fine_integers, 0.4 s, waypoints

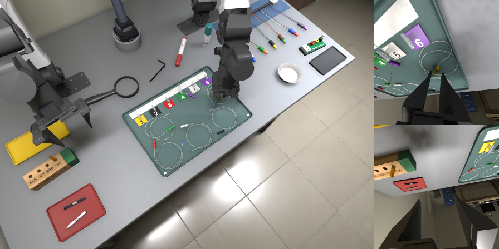R 310 -308 138, 63 7 -77, -7 100 3, 75. L 386 128 24, 29 -24 -93, 63 78 0, 23. Camera 638 -242 700, -30 29 -91, 59 80 6
31011,-30782,13786,-748,24500,669,7500,38565,12803,2374,9293,26125,-1830,2297

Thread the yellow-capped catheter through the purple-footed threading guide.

31010,-30778,13784,-750,24501,669,7500,38684,12964,1774,9291,26120,-1830,2297
